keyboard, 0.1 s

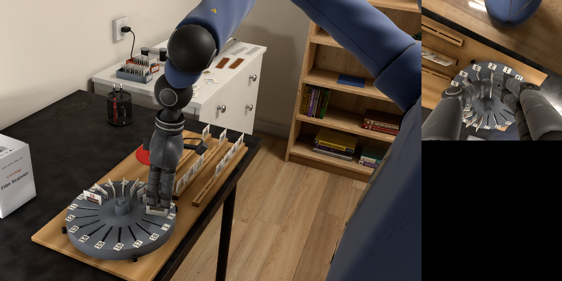R -71 606 787, -8 100 -1, -4 -1 -100, 0, tips 0 -11 176, 15 9 177, -15 9 178. Camera 700, 3 50 87, 100 -7 0

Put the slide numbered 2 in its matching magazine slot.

> a1 f2 l1
